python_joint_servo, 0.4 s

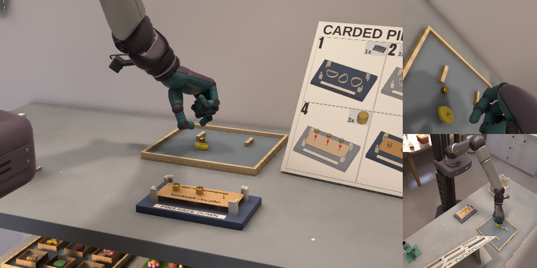R joints 5 57 8 84 97 -34 -99, 663 -90 57, -12 -34 -93, 94 -33 0, 10, tips 18 29 106, 18 65 108, 7 44 74, -10 40 66, -21 39 59. Torso joints 781. Base. Camera -420 -531 426, 88 36 -31, 37 -93 0
arm.servo_j([0.084, 0.997, 0.135, 1.464, 1.694, -0.586, -1.733])
arm.gripper.move(0.010)
arm.move_thumb(0.018, 0.029, 0.106)
arm.move_index(0.018, 0.065, 0.108)
arm.move_middle(0.007, 0.044, 0.074)
arm.move_ring(-0.010, 0.040, 0.066)
arm.move_little(-0.021, 0.039, 0.059)
torso.move(0.781)
base.move(0.000, 0.000, 0.000)

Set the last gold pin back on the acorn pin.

arm.servo_j([0.060, 1.210, 0.209, 1.098, 1.857, -0.762, -1.881])
